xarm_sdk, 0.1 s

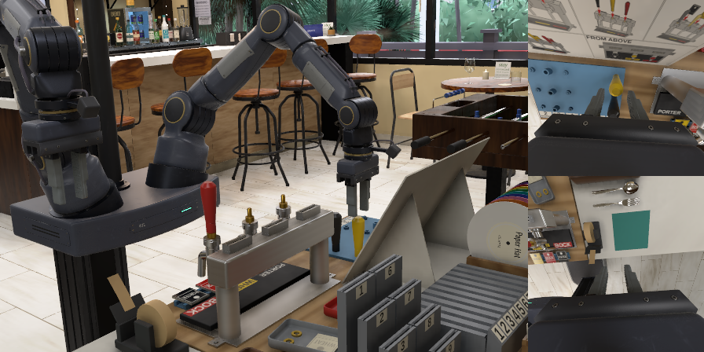R 430 -412 312, 0 0 -100, 0 -100 0, 30. L 544 263 123, 0 0 -100, 0 -100 0, 41. Base. Camera 1292 -952 579, -63 74 -25, 77 64 -4
right.set_servo_cartesian([430.4, -411.6, 311.7, 179.8, 0.1, 0.1])
right.set_gripper_position(229)
left.set_servo_cartesian([544.3, 262.9, 122.7, -179.9, 0.0, 0.2])
left.set_gripper_position(319)
base.move(0.0, 0.0, 0.0)

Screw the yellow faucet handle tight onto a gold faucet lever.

right.set_servo_cartesian([430.6, -411.5, 311.6, 179.8, 0.1, 0.1])
left.set_servo_cartesian([544.0, 262.1, 102.6, -179.9, 0.1, 0.2])
